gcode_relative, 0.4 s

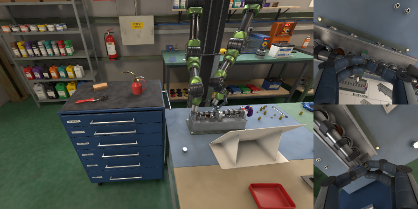R 530 -266 159, 0 1 -100, 86 -50 0, 0, tips 0 -6 127, 12 12 132, -12 4 128. L 484 -77 155, 0 1 -100, -23 97 1, 1, tips 0 8 128, 12 -12 129, -12 -9 130. Base. Camera 1364 -581 802, -83 4 -56, 6 100 -2

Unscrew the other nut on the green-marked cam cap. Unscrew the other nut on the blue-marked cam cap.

T1 G91 G1 X1.4 Y0.5 Z1.4 A-0.1 B-0.2 C-17.3 S1.8
T1 M100 (thumb) 0.0 -6.6 0.4
T1 M100 (index) 0.0 16.0 8.9
T1 M100 (middle) 0.0 3.0 -1.1
T2 G91 G1 X1.1 Y1.3 Z2.0 A-0.2 B-0.1 C-19.0 S5.9
T2 M100 (thumb) 0.0 9.7 3.8
T2 M100 (index) 0.0 -8.0 2.2
T2 M100 (middle) 0.0 -9.0 3.7
